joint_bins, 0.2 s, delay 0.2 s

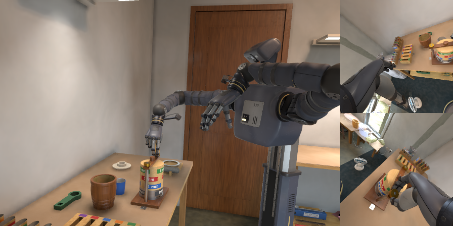R joints 86 63 -98 110 93 -44 -13, 486 -205 189, 0 0 -100, 55 84 0, 21, tips 15 29 124, 24 65 125, 6 64 125, -9 41 58, -21 39 53. L joints 115 50 -88 136 80 -90 85, 400 143 382, 0 0 -100, -100 0 0, 96, tips 15 12 123, 21 -106 124, 4 -106 125, -13 -107 122, -28 -104 102. Torso joints 747. Base. Camera 914 846 528, -42 -90 -12, -91 42 4

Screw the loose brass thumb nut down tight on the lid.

97 123 163 145 71 88 216 16 128 128 128 128 128 128 128 128 128 128 128 128 128 128 128 128 128 128 128 128 128 127 255 128 128 128 128 128 128 128 128 128 128 128 128 128 128 128 127 128 128 128
